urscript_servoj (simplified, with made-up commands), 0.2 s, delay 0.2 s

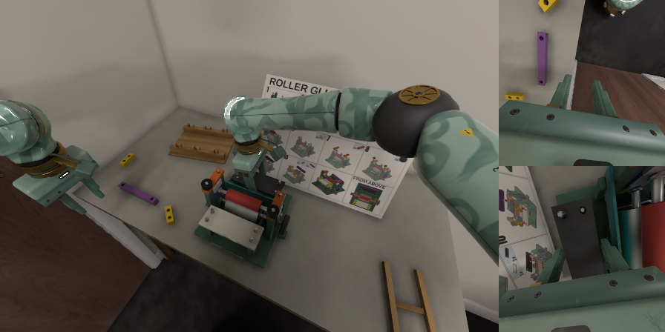R joints 99 1 -111 65 128 -99 29, 523 -24 70, -8 -19 -98, -91 42 0, 62. L joints 98 75 -96 118 117 -101 137, 418 362 130, 0 0 -100, -89 45 0, 35. Torso joints 282. Base. Head 0 49. Camera 167 0 535, 66 0 -75, 0 -100 0
right: servoj([1.7202, 0.0108, -1.9301, 1.1389, 2.2330, -1.7342, 0.5099])
right: rq_move(111)
left: servoj([1.7038, 1.3068, -1.6710, 2.0532, 2.0426, -1.7546, 2.3981])
left: rq_move(173)
set_torso([0.282])
set_base([0.000, 0.000, 0.0000])
set_head([-0.0023, 0.8494])

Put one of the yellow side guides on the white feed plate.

right: servoj([1.8056, 0.0377, -1.9044, 1.1964, 2.3189, -1.7993, 0.5560])
left: servoj([1.6483, 1.1260, -1.6637, 2.0548, 1.9859, -1.7266, 2.2976])
left: rq_move(166)
